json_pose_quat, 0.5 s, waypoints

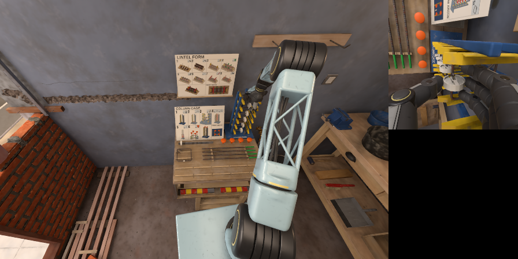R 841 -363 363, 29 -3 -96, 95 -10 29, 39, tips 0 -30 175, 30 23 177, 0 32 179, -30 23 177. Base. Camera 18 190 1080, 67 -11 -74, -16 -99 0
{"arm": {"position": [0.841, -0.363, 0.363], "rotation": [0.108, 0.736, 0.661, 0.097], "gripper": 0.039, "thumb": [0.000, -0.030, 0.175], "index": [0.030, 0.023, 0.177], "middle": [0.000, 0.032, 0.179], "ring": [-0.030, 0.023, 0.177]}, "base": [0.000, 0.000, 0.000]}

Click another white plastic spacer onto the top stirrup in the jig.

{"arm": {"position": [0.841, -0.365, 0.349], "rotation": [0.110, 0.736, 0.660, 0.098], "gripper": 0.041, "thumb": [0.000, -0.031, 0.176], "index": [0.030, 0.024, 0.177], "middle": [0.000, 0.033, 0.179], "ring": [-0.030, 0.024, 0.177]}}
